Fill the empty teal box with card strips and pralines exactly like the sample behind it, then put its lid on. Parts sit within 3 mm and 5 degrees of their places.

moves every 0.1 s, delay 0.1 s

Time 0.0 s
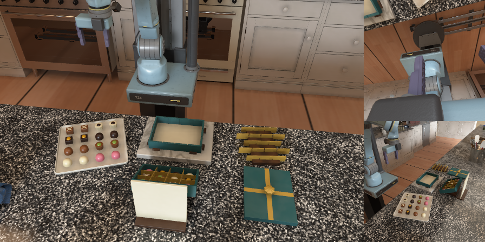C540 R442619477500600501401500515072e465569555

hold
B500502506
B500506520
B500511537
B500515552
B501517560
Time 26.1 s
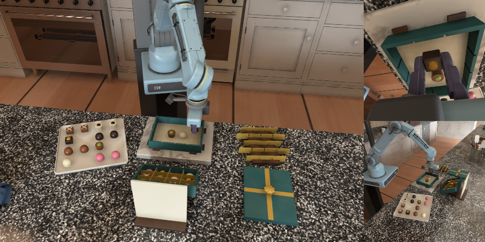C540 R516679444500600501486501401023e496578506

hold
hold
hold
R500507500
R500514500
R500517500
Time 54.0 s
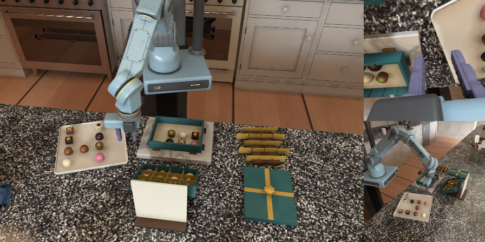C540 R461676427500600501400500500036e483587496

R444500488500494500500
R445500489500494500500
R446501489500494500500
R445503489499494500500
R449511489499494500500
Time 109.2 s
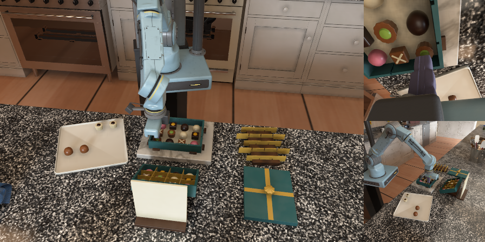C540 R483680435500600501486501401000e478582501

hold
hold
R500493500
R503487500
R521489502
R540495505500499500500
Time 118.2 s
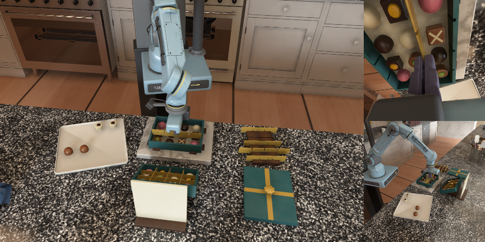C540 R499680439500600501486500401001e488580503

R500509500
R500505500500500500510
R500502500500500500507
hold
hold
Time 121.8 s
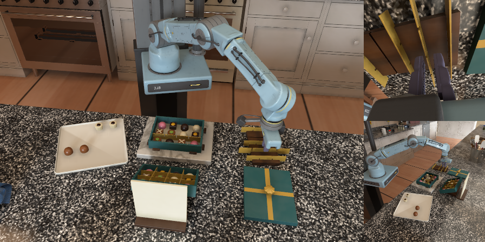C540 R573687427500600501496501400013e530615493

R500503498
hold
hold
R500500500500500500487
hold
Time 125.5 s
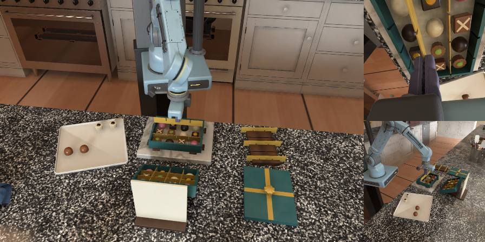C540 R500674449500600500487500401001e487572512

R500506500
R500505500
R500503500
R501503500
R501503500
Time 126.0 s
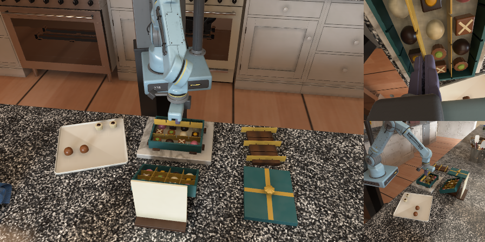C540 R500676449500600500487500401001e487573510

R500502500
hold
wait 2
R500504500
R500509500
R500512500
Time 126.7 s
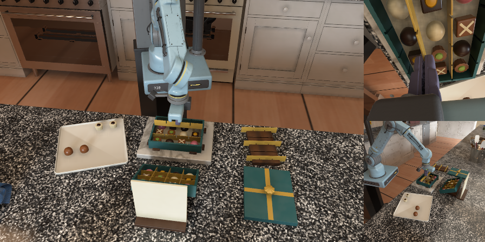C540 R500678449500600500487500401001e487574509

R500512500
R500509500
R500506500500500500510
R500503500500500500507
hold
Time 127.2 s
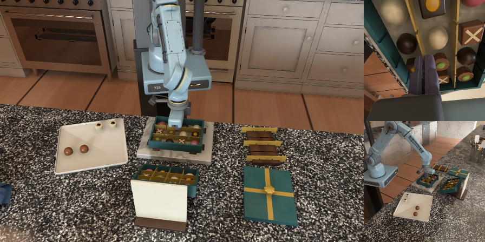C540 R500683449500600500487500401004e488576507

hold
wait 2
R500498501
R500496502
R500492501e504496505
R504490501
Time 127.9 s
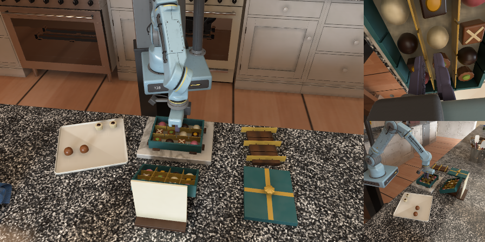C540 R500682450500600500486500401013e488575508

R522488502
R542487503500499500500
R554491503500498500500
R556496504500497500500
R555500504
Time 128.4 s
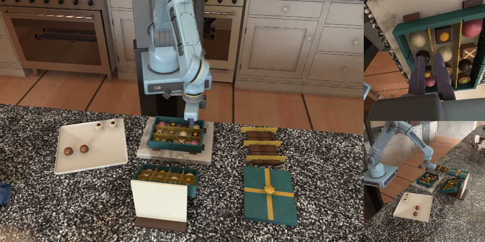C540 R516677450500600500488500401013e496574511

R555500504500498500500
R556500504500498500500
R555500504500498500500
R555500504500498500500
R555501504500498500500
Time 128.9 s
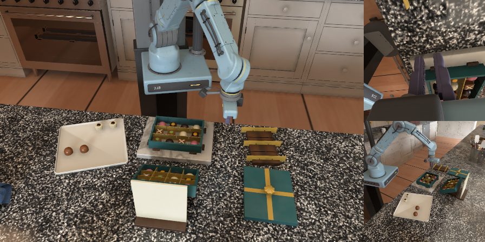C540 R546676452500600500492500400013e512579510

R552506503500498500500
R547510503500498500500
R533512502500498500500
R519511502
R507507500
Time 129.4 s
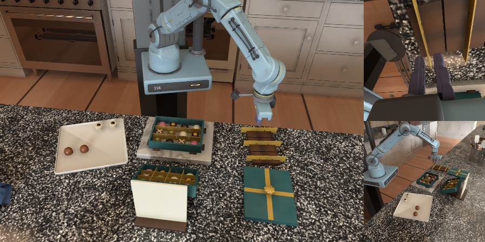C540 R573681454499600501496501400013e528590508

hold
hold
hold
R500507500
R500513500
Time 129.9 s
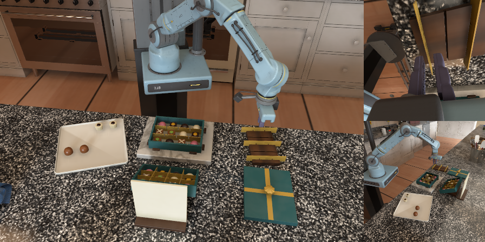C540 R574683454499600500496500400013e528591507

R499514500
R499510500
R500507499
R500504498
R500501498
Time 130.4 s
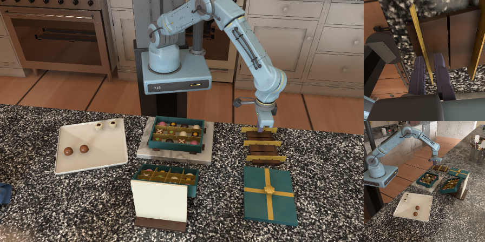C540 R574688453499600500496500400013e529593506

hold
hold
R500500500500500500487
hold
hold
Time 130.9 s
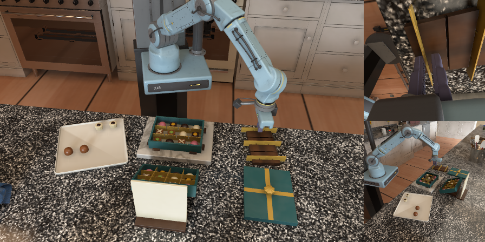C540 R573688453499600500496500400006e529593505

hold
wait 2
R500498500
R500496500
R500493500
R500491500
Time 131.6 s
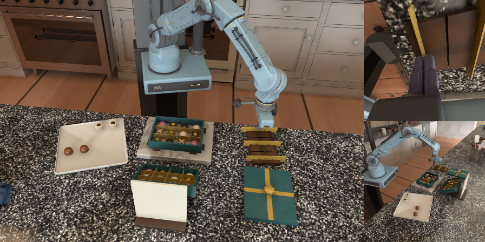C540 R573687453499600500496500400001e529593506

R500486500
R499481500500501500500
R491478499500507500500
R482478498500514500500
R477481498500518500500
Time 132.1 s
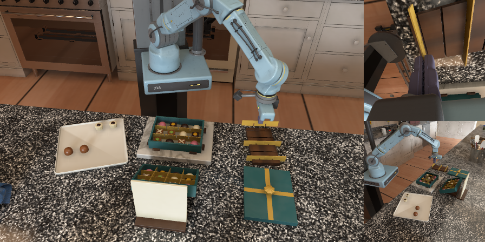C540 R571678453499600500489500401001e525587509

R475485498501518500500
R472490497501517500500
R469494496500518500500
R468497496500518500500
R467499497500518501500
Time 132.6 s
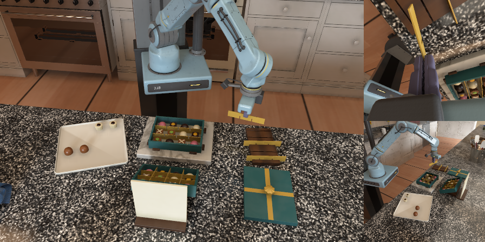C540 R556671451500600501456501410001e518580512

R467500496500518501500
R466500496500518500500
R466500497500517500500
R466500497500518500500
R467500496500518500500
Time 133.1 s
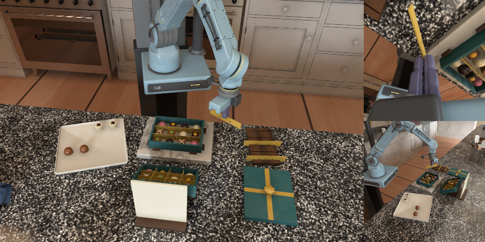C540 R537671450500600501428500430001e511576513

R467500496500518500500e493496501
R467500496500518501500
R466500497500518501500
R465500496500518500500
R466500496500518500500
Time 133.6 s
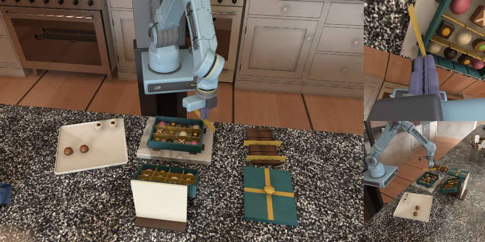C540 R519671448499600501409500459001e506574514

R467500497500517500500
R467500497501517500500
R468501497501518500500
R469502496500518500500
R470504497500517500500
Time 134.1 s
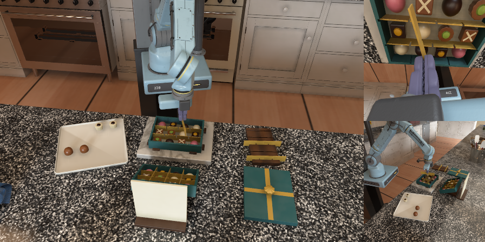C540 R501671446500600502400500492001e500573512

R472505497500515501500
R480506498500512500500
R488505499500507500500
R493503499
hold
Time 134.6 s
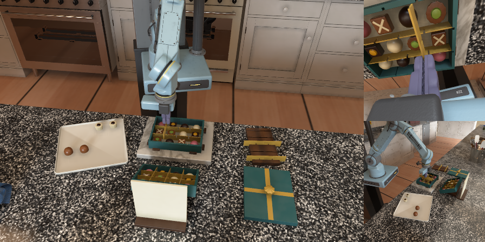C540 R490674445500600502401500513001e498575510

R501500500500500500500
hold
R500501500
R500503500
R500505500
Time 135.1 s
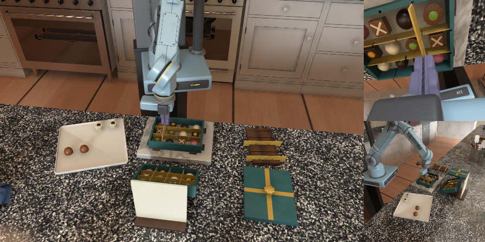C540 R489674445500600502401500514001e498575510

R500505500
R500504500
R500503500
R500503500
hold
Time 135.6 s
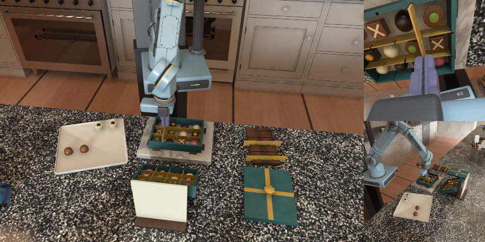C540 R490677445500600502401500514001e498576509

hold
hold
R500502500
R500504499
R500506499
R500506500
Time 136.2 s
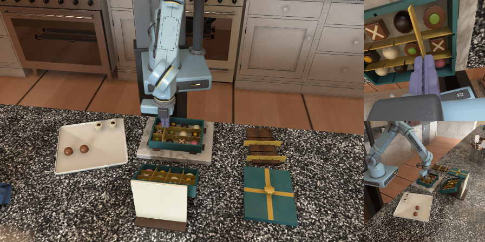C540 R490678445500600502401500514001e498576508

R500505500
R500504500
R500504500
hold
hold
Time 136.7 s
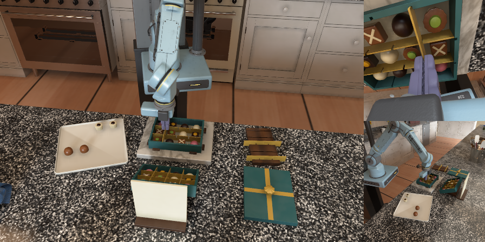C540 R490681445500600502401500514001e498578507

R500502500
hold
R500504500
R500506500
R500507500
R500508500501500500510
R500508500501500500507
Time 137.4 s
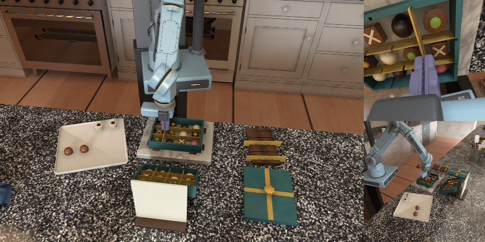C540 R490681445500600501401500514002e498578507

hold
hold
hold
hold
hold
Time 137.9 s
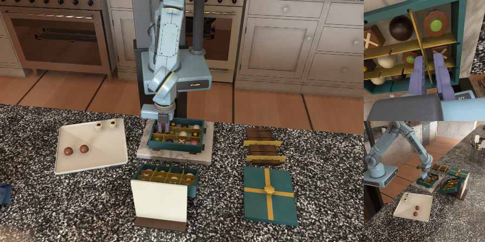C540 R490683445500600502401500514013e498579506

R500497500
R501495499
R501492500
R503491499500502500500
R517490495500508499500
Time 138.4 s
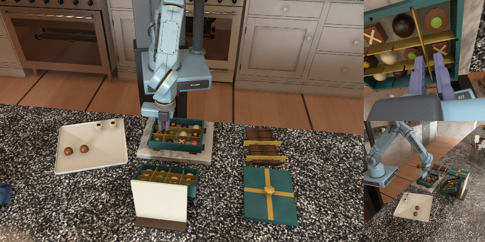C540 R490680445500600502401500514013e498578507

R532490490501514498500
R538493488502518498500
R536497488502519498500
R536499489502519498500
R538500489502519498500
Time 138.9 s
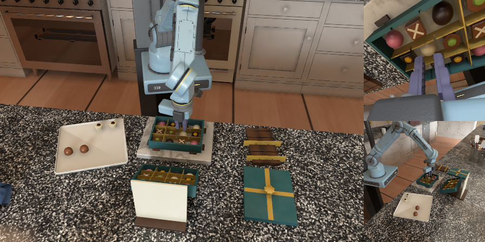C540 R507677439504600504409502542013e506580506

R539500488502518498500
R539500487502518497500
R538500487501519497500
R538500488501519498500
R539500488502518498500
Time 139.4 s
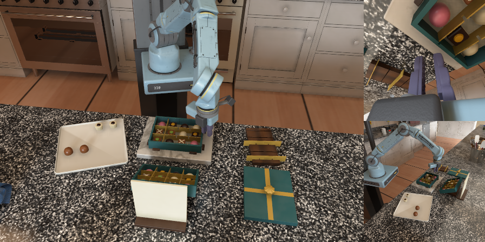C540 R530676432509599505433503574013e520590503

R538501487502518497500
R537501487502518497500
R538500488501518498500
R538500488501519498500
R539500488502519497500
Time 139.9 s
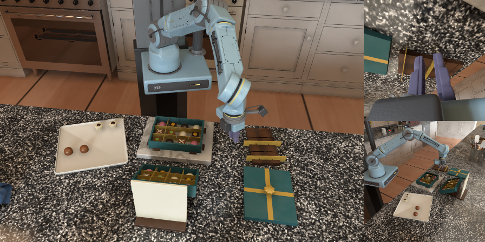C540 R551676424515599504463502593013e529602499

R537501487502519497500
R536503488501518498500
R533507490501517498500
R529511491501516498500
R519512492501512498500
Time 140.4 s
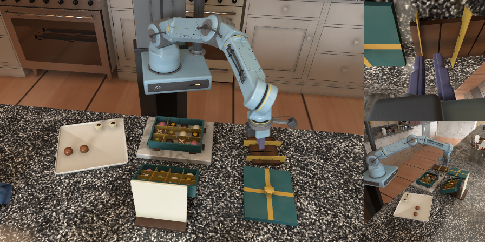C540 R568679419519598501493500600013e535614496

R511510496501508498500
R504505498
hold
hold
hold
hold
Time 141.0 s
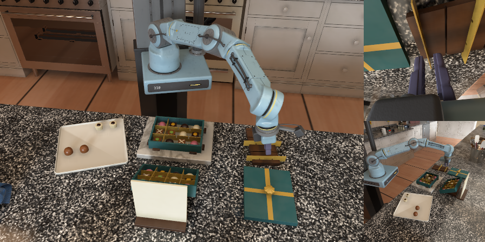C540 R572682417521598501503499600013e536622493

R502502500
R504504499499501500500
R503507499
R501509500
R500511500
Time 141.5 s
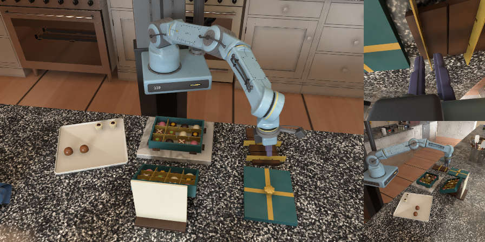C540 R573684417521598499504500600013e537623493

R500511501
R500507502
R500502502
R500500501
hold
